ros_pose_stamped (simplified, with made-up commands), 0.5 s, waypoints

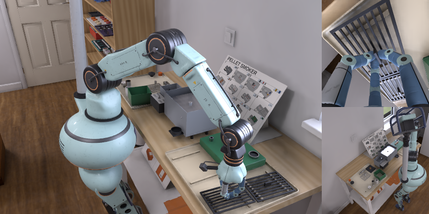R 257 -543 39, 1 0 -100, 87 49 0, 1, tips 0 -7 146, 11 7 147, -6 2 145. Base. Camera -236 -1088 786, 36 79 -50, 91 -41 -1
pose: {position: {x: 0.2572, y: -0.5427, z: 0.0389}, orientation: {x: 0.505, y: 0.863, z: 0.001, w: 0.003}}
gripper: {position: 0.0011}
thumb: {thumb_x: 0.0000, thumb_y: -0.0066, thumb_z: 0.1459}
index: {index_x: 0.0105, index_y: 0.0072, index_z: 0.1467}
middle: {middle_x: -0.0060, middle_y: 0.0021, middle_z: 0.1448}
base: {forward: 0.0000, left: 0.0000, turn_left: 0.000}

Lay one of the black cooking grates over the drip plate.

pose: {position: {x: 0.2805, y: -0.4634, z: 0.1074}, orientation: {x: 0.505, y: 0.863, z: 0.000, w: 0.000}}
gripper: {position: 0.0218}
thumb: {thumb_x: 0.0000, thumb_y: 0.0144, thumb_z: 0.1318}
index: {index_x: -0.0185, index_y: -0.0109, index_z: 0.1237}
middle: {middle_x: 0.0190, middle_y: -0.0109, middle_z: 0.1246}
base: {forward: -0.0001, left: 0.0000, turn_left: 0.000}
